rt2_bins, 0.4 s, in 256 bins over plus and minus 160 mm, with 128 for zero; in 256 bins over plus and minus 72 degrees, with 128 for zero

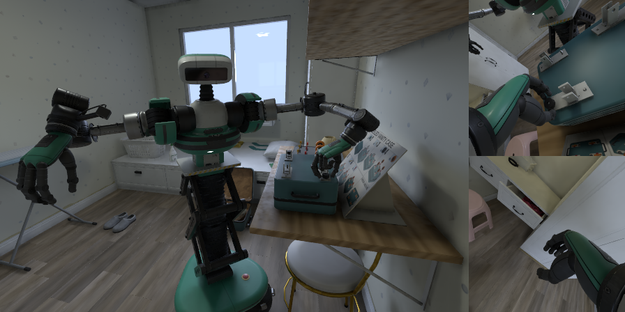R 423 -490 1116, 1 1 -100, 82 -57 0, 42, tips 15 18 125, 21 75 125, 4 76 125, -12 76 122, -28 78 109. L 458 293 1013, -1 0 -100, 55 84 0, 31, tips 15 -23 125, 23 -70 125, 6 -70 125, -10 -40 66, -22 -39 59. Base. Camera 1014 -315 1336, -87 39 -30, 42 91 -4

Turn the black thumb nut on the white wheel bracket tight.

0 128 128 128 128 128 128 143 128 128 128 128 128 128 128 128 128 128 128 128 128 128 128 129 128 128 128 128 199 203 128 123 128 128 132 128 129 132 128 128 128 128 128 128 128 128 128 128
